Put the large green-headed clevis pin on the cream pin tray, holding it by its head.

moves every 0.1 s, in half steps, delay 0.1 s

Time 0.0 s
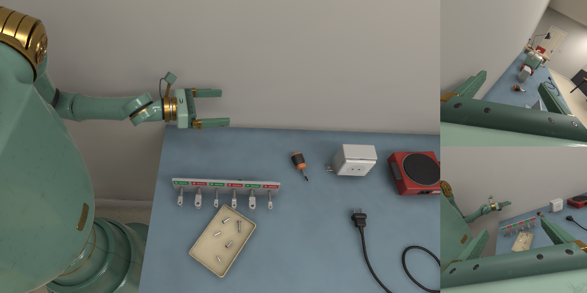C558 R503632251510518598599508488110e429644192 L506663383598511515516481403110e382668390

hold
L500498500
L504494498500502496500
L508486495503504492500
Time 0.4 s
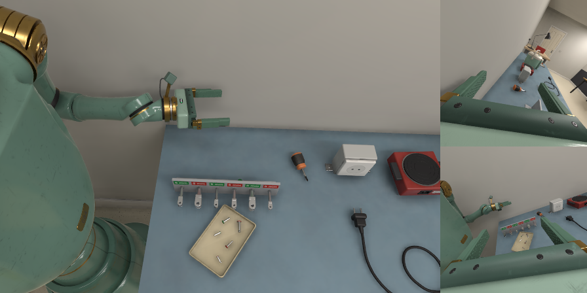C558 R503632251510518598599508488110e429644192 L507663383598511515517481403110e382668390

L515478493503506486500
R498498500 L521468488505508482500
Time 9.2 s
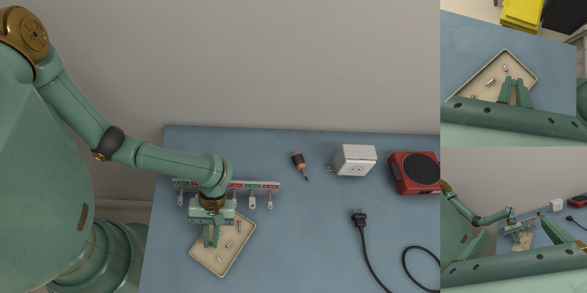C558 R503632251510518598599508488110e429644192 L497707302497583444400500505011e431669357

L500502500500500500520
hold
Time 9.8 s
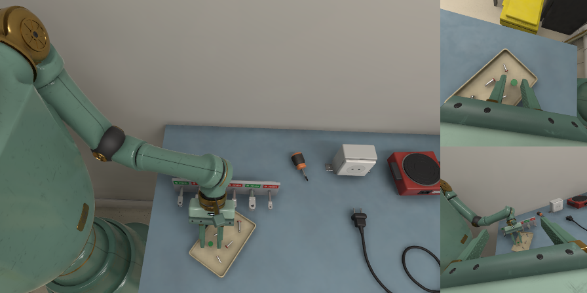C558 R503632251510518598599508488110e429644192 L497707302497583444400500505040e431669357

L501438514500504500507
L500420520500514500500
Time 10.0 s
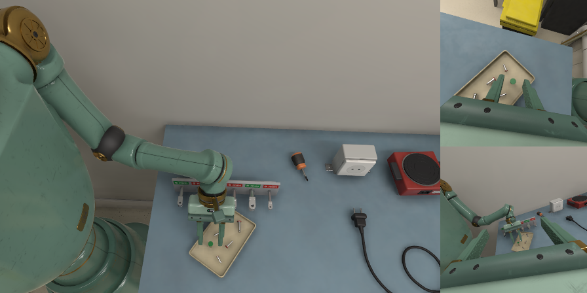C558 R503632251510518598599508488110e429644192 L497702303497583444400500505047e431669357

L498416524500518500504
L498426524500518500500
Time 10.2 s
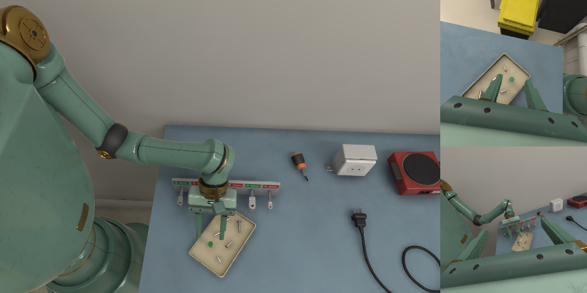C558 R503632251510518598599508488110e429644192 L497693305494583444401500510050e433669358

L498446520500514500500e533488519
L499474510e517492507
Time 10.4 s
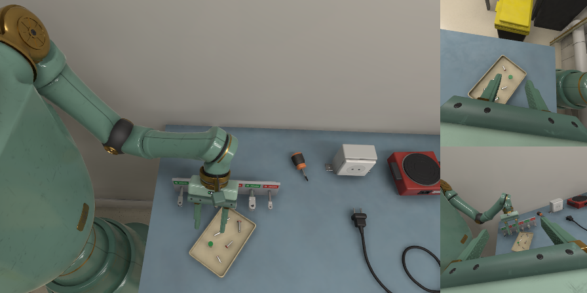C558 R503632251510518598599508488110e429644192 L497686308492583445401501516050e437667361

Le506496500
L498500500500502502500
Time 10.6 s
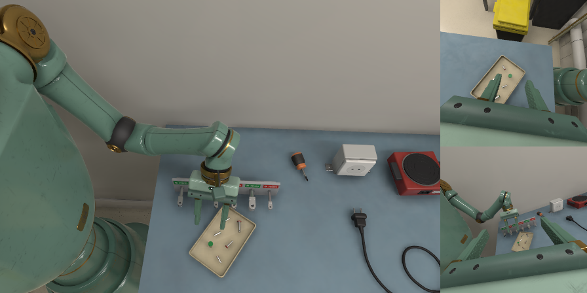C558 R503632251510518598599508488110e429644192 L497684309491583445402501518050e439666362

hold
hold
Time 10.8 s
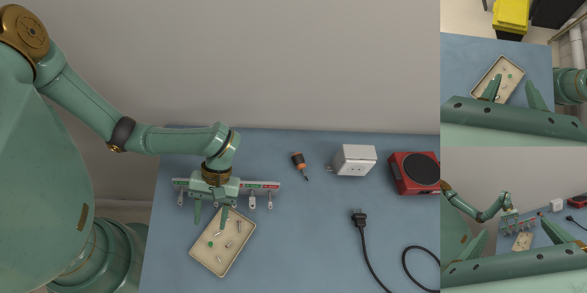C558 R503632251510518598599508488110e429644192 L497684309490583445402500518050e439666362

L500498500
hold
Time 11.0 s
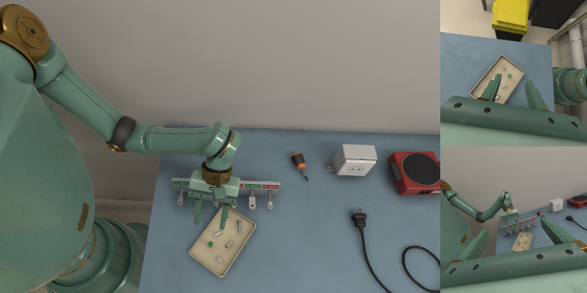C558 R503632251510518598599508488110e429644192 L497684309489583445402500518050e439666362

hold
hold
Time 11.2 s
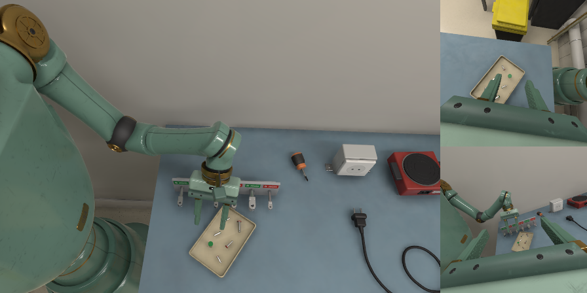C558 R503632251510518598599508488110e429644192 L497684309489583445402500518050e440666362

hold
hold
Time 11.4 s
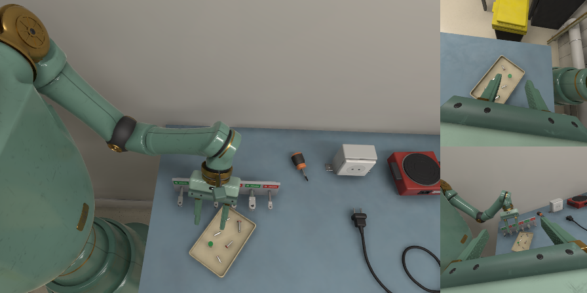C558 R503632251510518598599508488110e429644192 L497684309489583445402500518050e440666362

hold
hold
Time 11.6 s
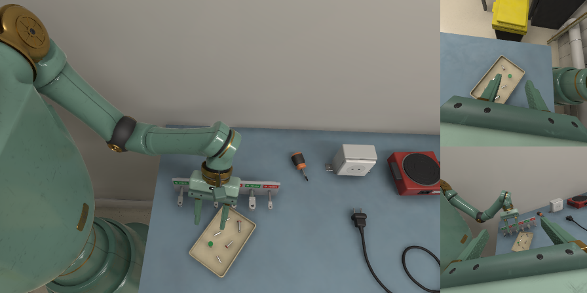C558 R503632251510518598599508488110e429644192 L497684309489583445402500518050e440666362

hold
hold
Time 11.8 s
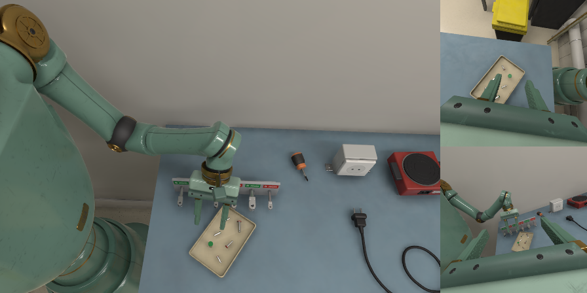C558 R503632251510518598599508488110e429644192 L497684309489583445402500518050e440666362

done
